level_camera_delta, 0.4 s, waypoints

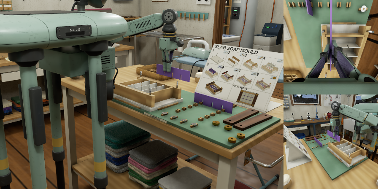R 134 330 1458, 1 100 0, -74 1 -67, 3. Base. Camera 1354, 0 31 95, 100 -1 0

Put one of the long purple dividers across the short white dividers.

R393542568500500501497 B500500500
